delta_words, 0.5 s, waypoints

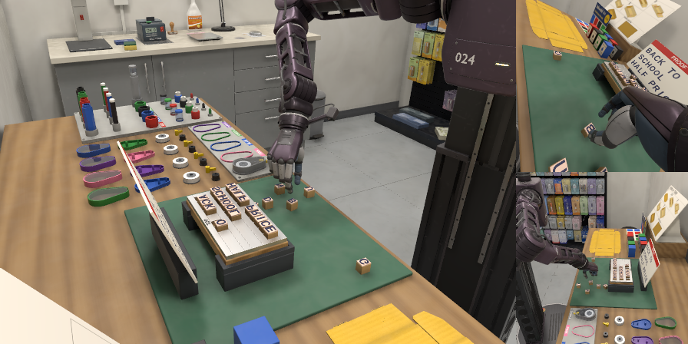R 76 423 757, 12 99 -5, -46 1 -89, 15, tips 13 20 104, 13 59 105, 5 37 62, -9 34 55, -18 32 50. Base. Camera 491, 0 46 89, 100 0 0

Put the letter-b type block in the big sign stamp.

R left 2 down 8 near 1 tipnear 2 cw 22 tipright 2 open 1t500500500i500499500m500500500r500500500l500500500 B500500500
